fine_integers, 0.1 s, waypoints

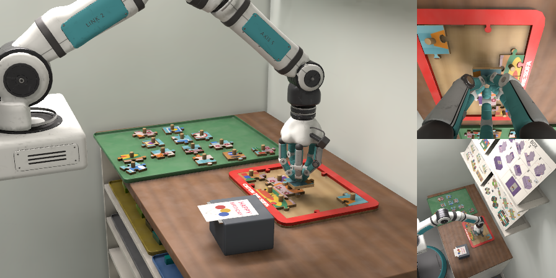R 686 -47 828, -1 0 -100, -60 80 0, 6, tips 0 -10 147, 11 -4 146, 7 9 147, -6 9 147, -10 -3 147. Base. Camera -10 -1254 1423, 33 88 -34, 93 -36 0
68619,-4749,82815,9880,-29762,-30,592,0,-1012,14692,1055,-400,14606,708,940,14677,-637,895,14711,-980,-307,14713,0,0,0

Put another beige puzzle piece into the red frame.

71793,-9066,82563,10516,-29593,18,924,0,822,13547,-1081,347,13065,-790,-1142,12895,860,-1289,12823,1506,492,12824,-2,-84,-1
